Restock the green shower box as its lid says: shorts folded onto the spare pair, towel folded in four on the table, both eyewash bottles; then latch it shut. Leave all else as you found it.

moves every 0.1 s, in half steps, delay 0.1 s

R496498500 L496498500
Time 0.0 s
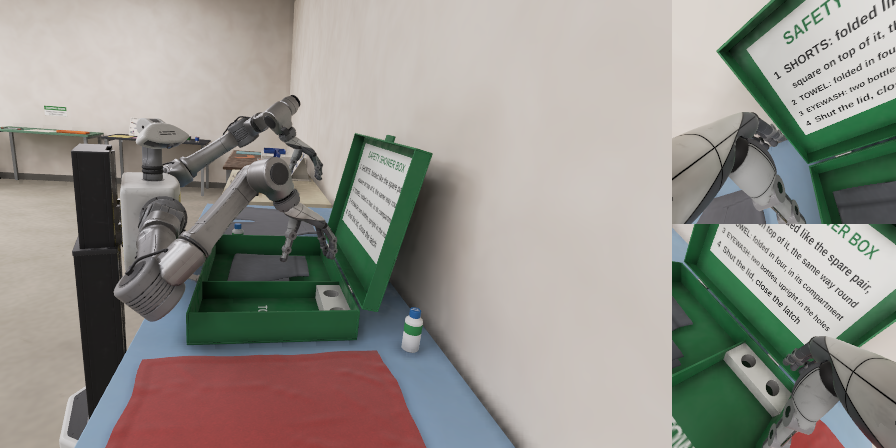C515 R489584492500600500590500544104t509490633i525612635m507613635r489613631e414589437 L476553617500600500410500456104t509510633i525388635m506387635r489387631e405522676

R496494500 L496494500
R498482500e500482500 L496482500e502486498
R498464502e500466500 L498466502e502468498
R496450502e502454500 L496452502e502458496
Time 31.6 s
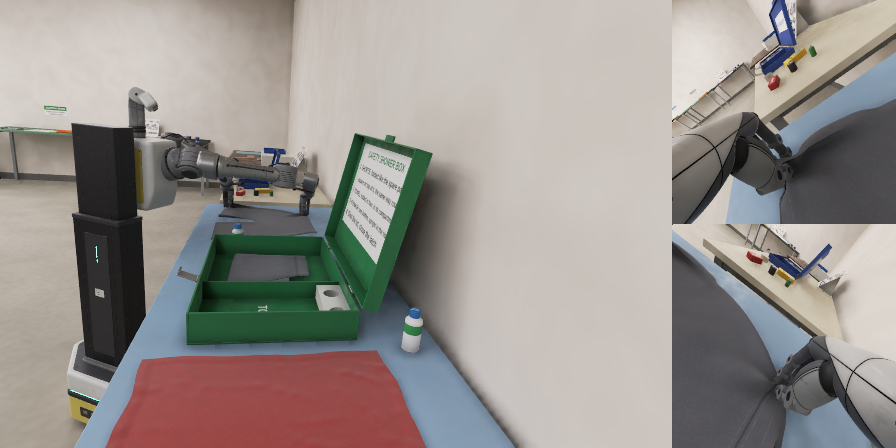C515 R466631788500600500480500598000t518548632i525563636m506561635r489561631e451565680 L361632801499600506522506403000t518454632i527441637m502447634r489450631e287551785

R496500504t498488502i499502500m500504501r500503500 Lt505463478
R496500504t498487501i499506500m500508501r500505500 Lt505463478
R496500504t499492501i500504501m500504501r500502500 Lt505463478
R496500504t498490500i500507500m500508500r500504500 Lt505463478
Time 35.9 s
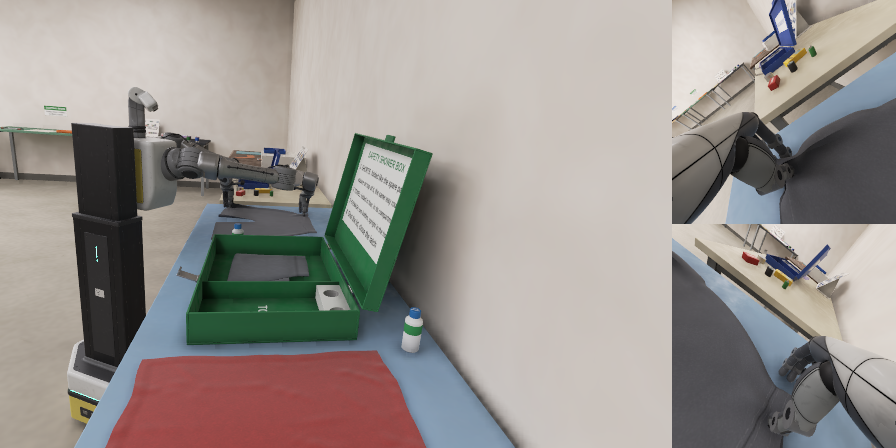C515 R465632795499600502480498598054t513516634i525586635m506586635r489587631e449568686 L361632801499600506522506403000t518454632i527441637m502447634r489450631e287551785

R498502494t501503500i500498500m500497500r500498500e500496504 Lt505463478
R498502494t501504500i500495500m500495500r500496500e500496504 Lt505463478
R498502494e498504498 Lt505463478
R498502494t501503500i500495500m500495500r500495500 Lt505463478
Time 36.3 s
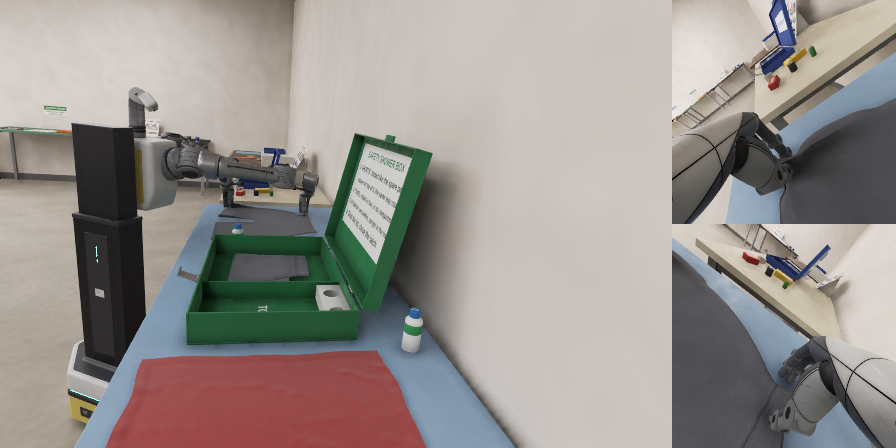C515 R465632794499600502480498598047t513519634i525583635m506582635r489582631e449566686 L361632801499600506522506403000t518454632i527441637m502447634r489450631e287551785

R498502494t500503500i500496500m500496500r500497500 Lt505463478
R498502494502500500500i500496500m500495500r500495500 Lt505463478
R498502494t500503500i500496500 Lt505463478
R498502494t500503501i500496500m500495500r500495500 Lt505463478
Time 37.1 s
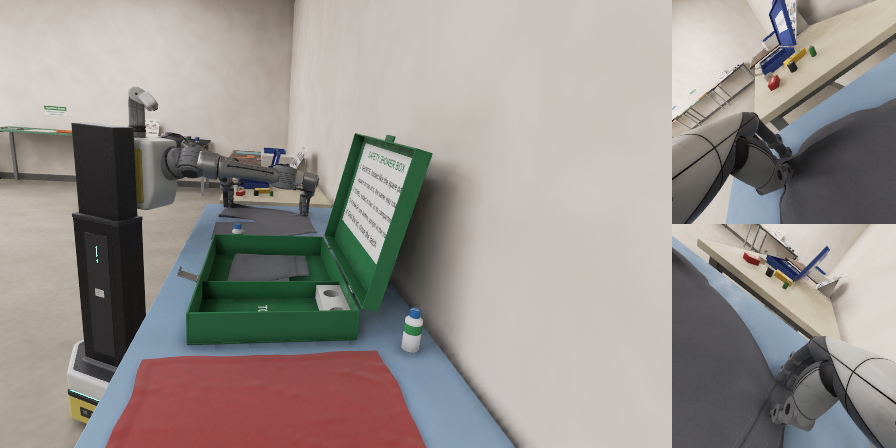C515 R465631793500600503480497598029t515526634i525572635m506571635r489571631e449566684 L361632801499600506522506403000t518454632i527441637m502447634r489450631e287550784

Rt501506500i500496500 Lt505463478
R496504494502500502500t501506500i500495500m500495500r500495500 Lt505463478
R496504494t501506500i500496500 Lt505463478
R498504494504500500500t501506500i500495500m500494500r500495500 Lt505463478
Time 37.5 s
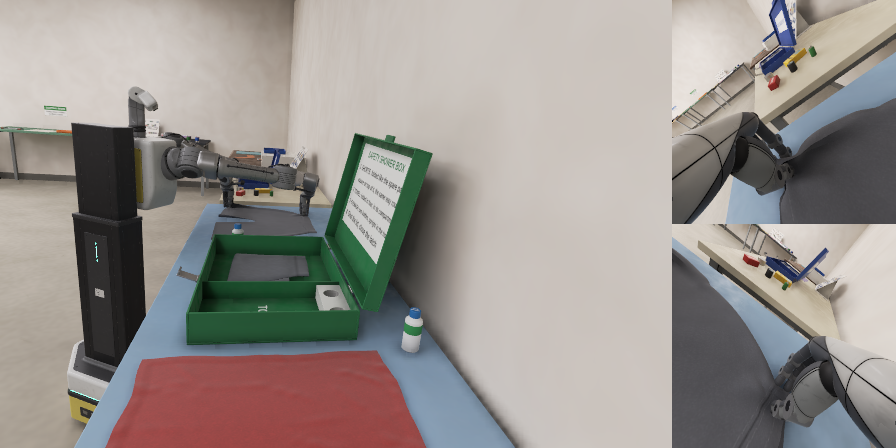C515 R466631792499600504480496598019t515531635i525566635m506567636r489566631e450566683 L361632801499600506522506403000t518454632i527441637m502447634r489450631e287550784

Rt501506500 Lt505463478
R498506494t501506500i500494500m500494500r500495500 Lt505463478
R498506494502500502500t501507500i500494500m500493499r500495500 Lt505463478
R498506494t500502499i500493499m500493499r500495500 Lt505463478
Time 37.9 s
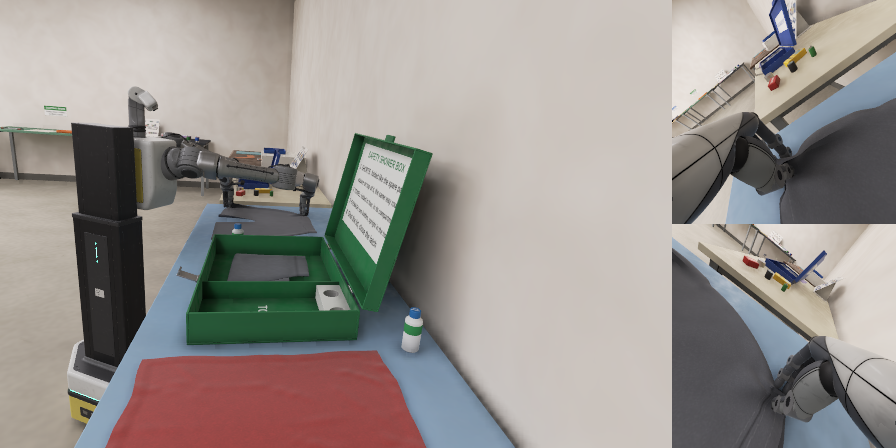C515 R466631791499600505480495598010t516536635i525562636m506562636r489561631e450566681 L361632801499600506522506403000t518454632i527441637m502447634r489450631e287550784

R498506496i499493499m500493499r500495500 Lt505463478
Ri499493499m500493499r500495500 Lt505463478
Ri499494499m500493499r500495500 Lt505463478
Rt502516495i498491496m499495497 Lt505463478
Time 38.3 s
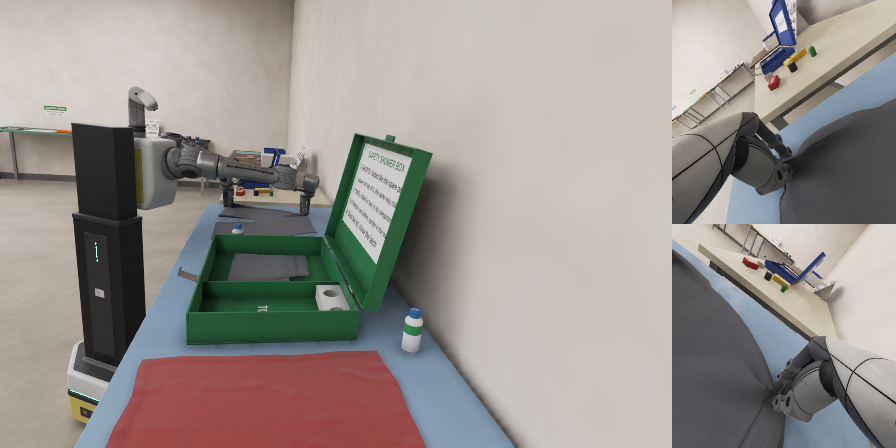C515 R466631791498600506480494598003t516537634i525556636m507556636r489555632e450566680 L361632801499600506522506403000t518454632i527441637m502447634r489450631e287550784

Rt504534486i496483492m499490494 Lt505463478
Rt507547475i494476486m499486491 Lt505463478
Rt506545475 Lt505463478
Rt506544476i497474486 Lt505463478
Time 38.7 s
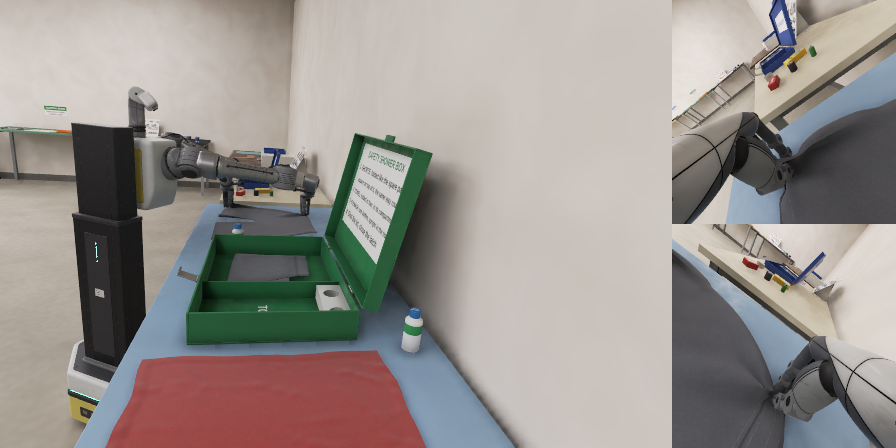C515 R466631791498600506480494598000t517539634i522555636m507555636r489551632e450566680 L361632801499600506522506403000t518454632i527441637m502447634r489450631e287550784

Rt506543476 Lt505463478
Rt506543476i494473486 Lt505463478
Rt506543475m502486492 Lt505463478
R498502498t506543476 L498496498t505463478
R498496496502500500500t506543476m501485492 L498484496502500502500t505463478
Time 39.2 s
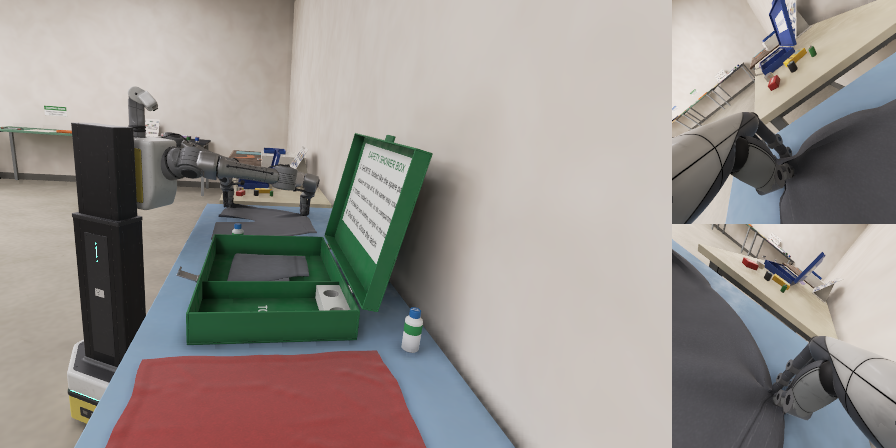C515 R466631791498600506480494598000t517541634i525555636m504554635r489551631e450566680 L361632801499600506522506403000t518454632i527441637m502447634r489450631e287550784

R498488494504500500500t506543476 L500468494504500502500t505463478
R498478492506500500500t506542475 L501456488504500502500t505463478
R498468492506500502500t506542476i492472486m498483491 L499448486506500502500t505463478
R499466490508500502500t506542475i492472485 L499442484506500502500t505463478
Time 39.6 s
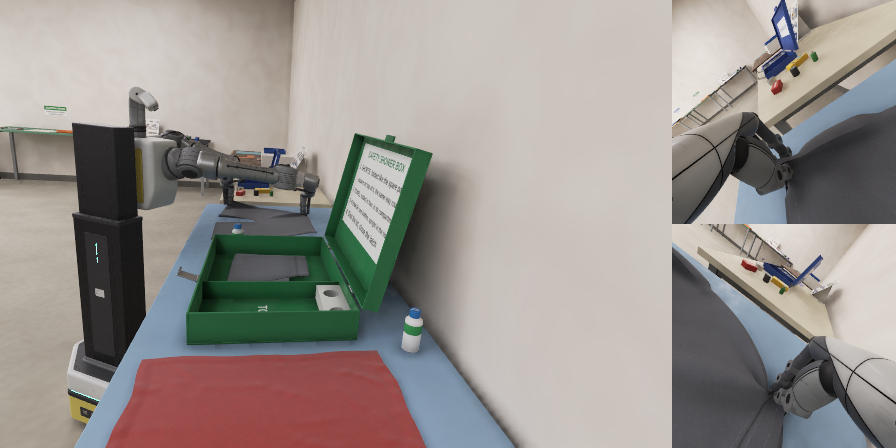C515 R466629790498600509480491598000t517543633i526555636m508555636r489551631e451565678 L361627800498600508522509403000t518454632i527441637m502447634r489450631e288546784

R499466488508500502500t506542475 L501440480506500502500t505463478
R499466486510500501500t506543475 L503438478508500502500t505463478
R501466484512500503500t506543475 L503436476510500501500t505463478
R501466480514500503500t506543475 L504438470508500502500t505463478
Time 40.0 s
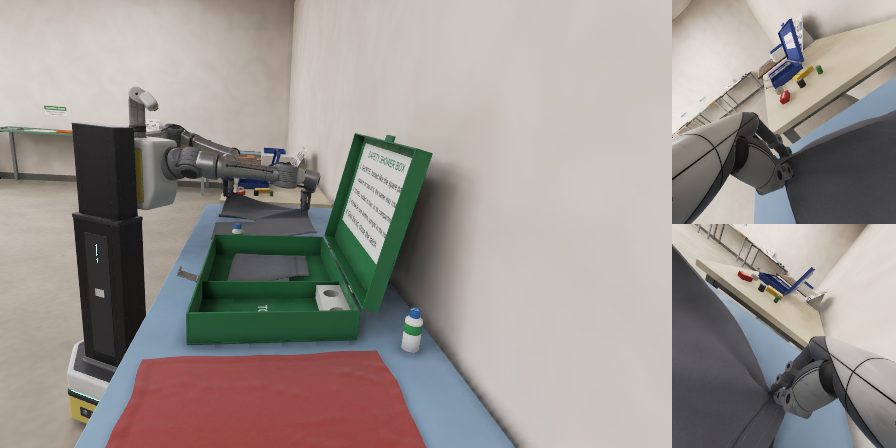C515 R466622788497599515481485597000t517543634i526555636m505554637r489551631e452563673 L362614796497599514521514403000t518454632i527441637m502447634r489450631e289538782

R503468478514500503500t506543475 L504440466508500502500t505463478e523452477
R503470476514500503500t506542475e504488468 L504442466508500504500t505463478e526444470
R502474474514500503500t506542475 L506448466508500504500t505463478e530442464
R502478474512500503500t506542475 L504454466506498502500t505463478e526448466
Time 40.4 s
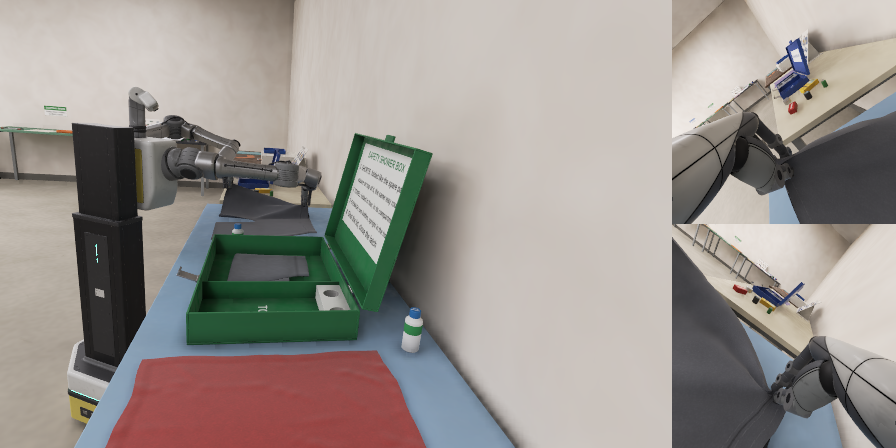C515 R467616785495597525481474595000t517544634i526555636m505554637r489551631e453560665 L363601790496598521521521405000t518454632i527441637m502447634r489450631e293527778

R503480478510500503500t506542475 L502460468506498502500t505463478e520458471
R501484482508500502500t506542475 L503468476504500502500t505463478e520462471
R499488488t506542475 L501478482t505463478e515468475
R498494494502500500500t506542475 L499488490t505463478
